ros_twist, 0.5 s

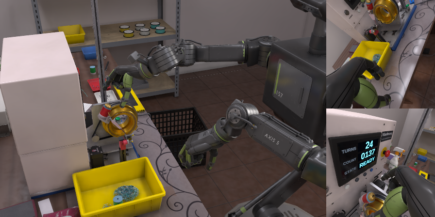R 640 -186 263, 51 -1 -86, 31 -93 19, 61, tips 15 -5 124, 15 97 126, 6 44 74, -10 40 66, -22 39 60. L 459 92 141, -1 0 -100, -81 58 0, 42, tips 15 -19 125, 24 -76 126, 6 -76 126, -10 -40 66, -21 -39 60. Camera 826 804 811, -29 -81 -52, -94 34 0

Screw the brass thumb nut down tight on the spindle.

right_twist: {linear: {x: 0.002, y: -0.004, z: -0.003}, angular: {x: -0.94, y: 0.01, z: 1.59}}
right_gripper: {position: 0.026}
right_thumb: {thumb_x: 0.000, thumb_y: 0.036, thumb_z: 0.001}
right_index: {index_x: 0.000, index_y: -0.038, index_z: 0.001}
right_middle: {middle_x: 0.000, middle_y: 0.000, middle_z: 0.000}
right_ring: {ring_x: 0.000, ring_y: 0.000, ring_z: 0.000}
right_little: {little_x: 0.000, little_y: 0.000, little_z: 0.000}
left_twist: {linear: {x: 0.000, y: -0.002, z: 0.000}, angular: {x: 0.00, y: 0.00, z: 0.00}}
left_gripper: {position: 0.042}
left_thumb: {thumb_x: 0.000, thumb_y: 0.000, thumb_z: 0.000}
left_index: {index_x: 0.000, index_y: 0.000, index_z: 0.000}
left_middle: {middle_x: 0.000, middle_y: 0.000, middle_z: 0.000}
left_ring: {ring_x: 0.000, ring_y: 0.000, ring_z: 0.000}
left_little: {little_x: 0.000, little_y: 0.000, little_z: 0.000}
